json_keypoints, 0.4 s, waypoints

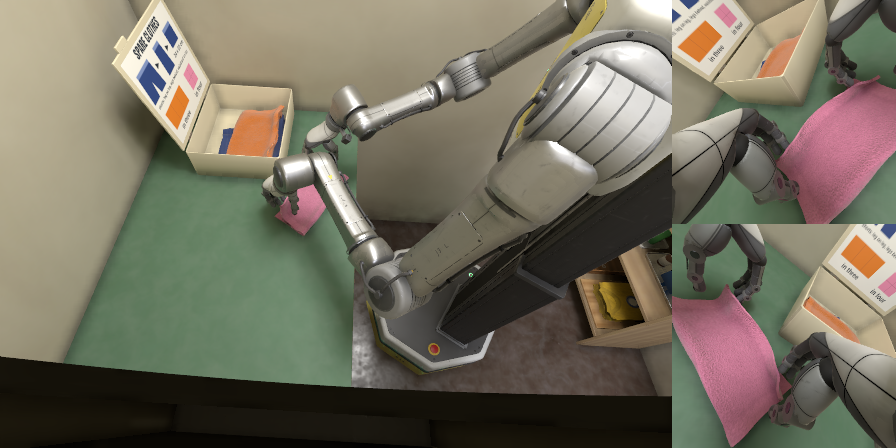R 564 61 841, -18 -9 -98, 86 46 -20, 49, tips 13 18 134, 25 83 135, 7 83 135, -11 83 131. L 555 257 843, -19 3 -98, -97 17 19, 48, tips 13 -18 134, 25 -83 135, 6 -83 135, -11 -84 131. Base. Camera 163 632 1654, 26 -43 -87, -83 -56 3
{"right": {"points": [585.5, 71.4, 959.0, 534.7, 44.7, 848.2, 594.0, 76.3, 834.6], "thumb": [13.3, 18.3, 133.7], "index": [24.5, 83.1, 135.5], "middle": [6.9, 83.0, 135.4], "ring": [-11.4, 83.3, 131.4]}, "left": {"points": [577.4, 253.7, 961.2, 521.7, 262.9, 850.0, 587.8, 251.2, 836.9], "thumb": [13.3, -18.3, 134.1], "index": [25.0, -82.7, 135.4], "middle": [6.2, -83.1, 135.2], "ring": [-11.3, -83.6, 131.0]}, "base": [0.0, 0.0, 0.000]}

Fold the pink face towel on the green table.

{"right": {"points": [551.7, 61.4, 1018.6, 521.3, 45.4, 898.6, 582.0, 77.6, 898.6], "thumb": [13.6, 18.3, 133.8], "index": [24.4, 83.1, 135.5], "middle": [6.8, 83.0, 135.3], "ring": [-11.2, 82.6, 131.5]}, "left": {"points": [537.6, 254.7, 1019.8, 504.2, 260.4, 899.6, 571.9, 248.5, 900.0], "thumb": [12.8, -17.8, 134.5], "index": [24.6, -82.7, 135.7], "middle": [6.0, -83.8, 135.7], "ring": [-11.4, -83.7, 131.0]}, "base": [-0.1, -0.1, 0.000]}
